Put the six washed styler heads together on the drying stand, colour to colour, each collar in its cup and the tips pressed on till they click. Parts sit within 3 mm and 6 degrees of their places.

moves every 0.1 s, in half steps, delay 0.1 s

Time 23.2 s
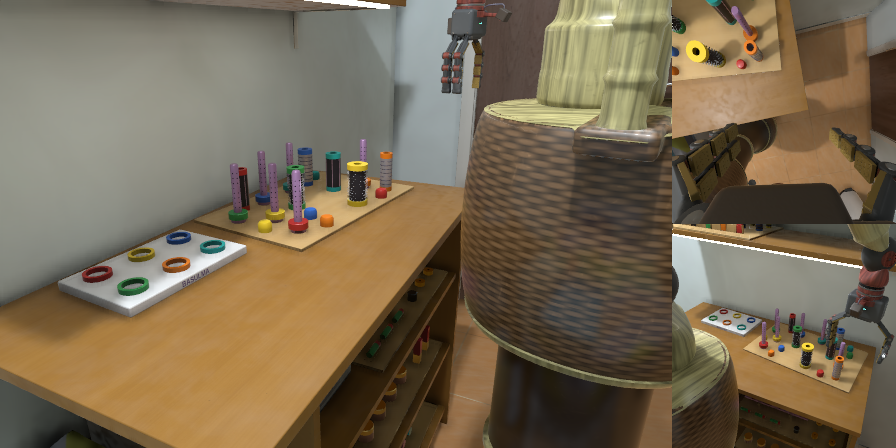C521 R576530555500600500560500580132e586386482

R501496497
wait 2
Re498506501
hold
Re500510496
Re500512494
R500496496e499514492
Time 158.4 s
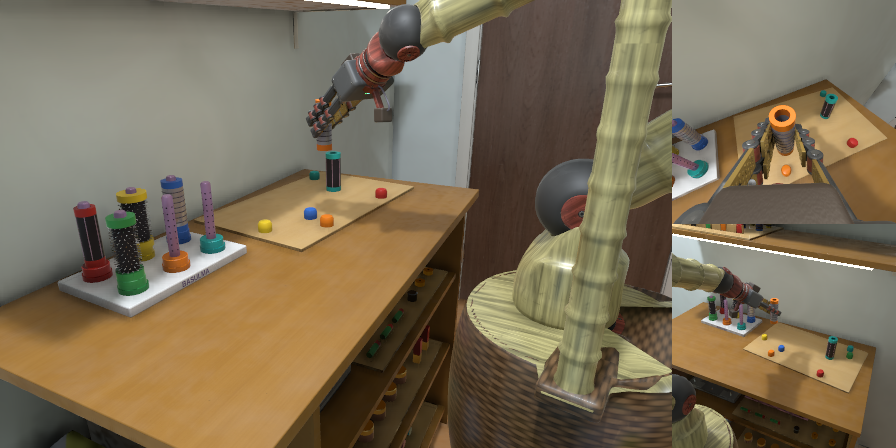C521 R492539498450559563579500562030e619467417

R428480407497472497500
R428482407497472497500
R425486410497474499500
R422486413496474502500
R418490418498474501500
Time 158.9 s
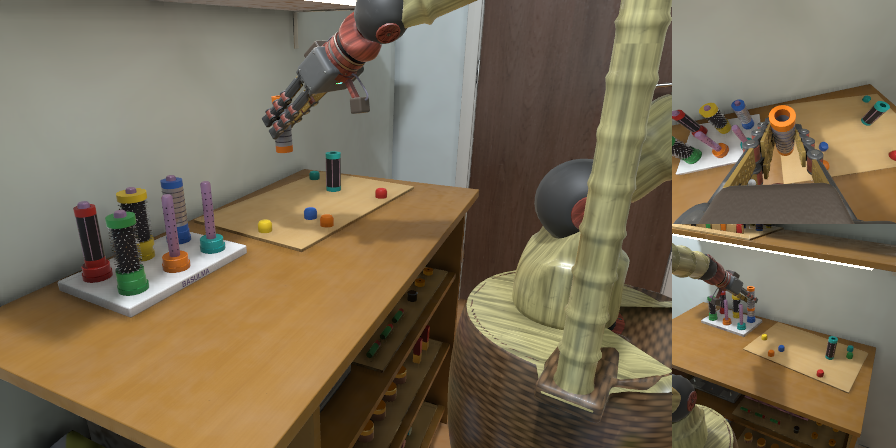C521 R474534474439562549562500578030e615463424

R415492421499476503500
R408498426499478503500
R406500431499480503500
R405500438500482504500
R407502444500484504500
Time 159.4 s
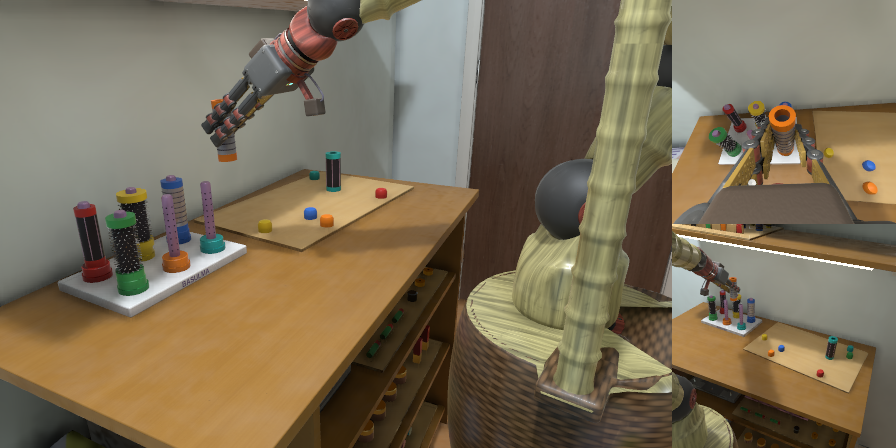C521 R451534455431563536547501589030e599461428

R418502454502488504500
R433502465502492504500
R453500476500494504500
R473500487
R489498494
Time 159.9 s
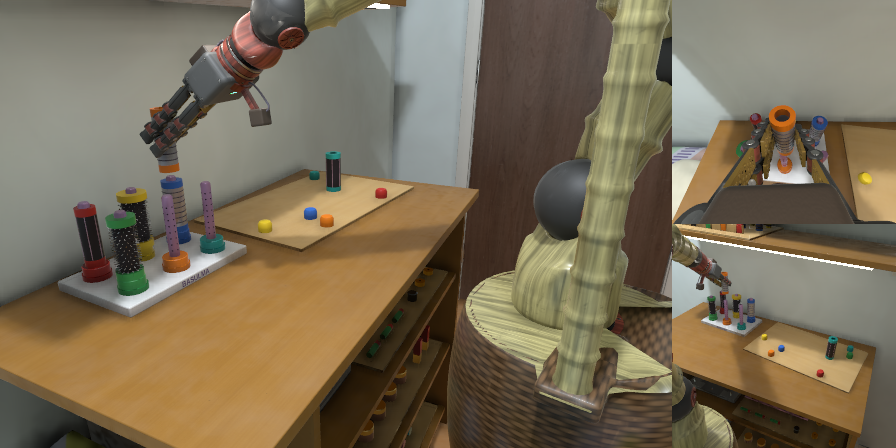C521 R431535444427561530539501592030e582462428

hold
hold
R503496501
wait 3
R503494503
hold
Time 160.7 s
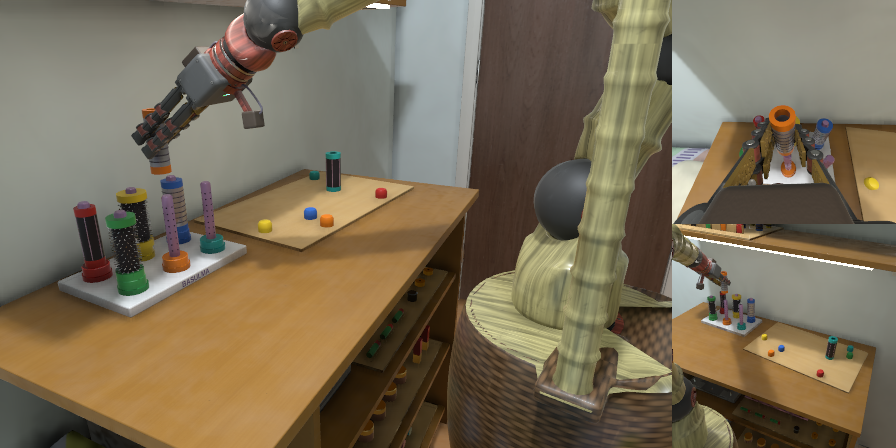C521 R430535443426560529538502593030e581462427

hold
hold
R504506500
R506516500
R507530501
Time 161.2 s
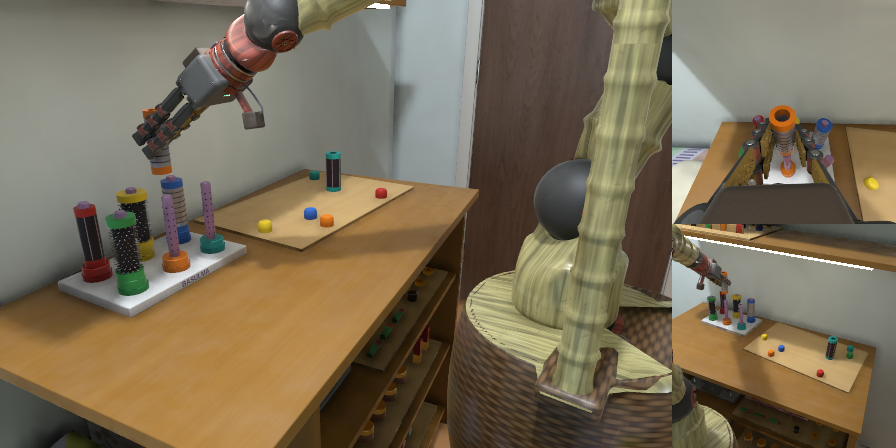C521 R430536444426561529538502593030e581462427

R505536502
R503538501
R503530501500498500500
R504522500
R504518500
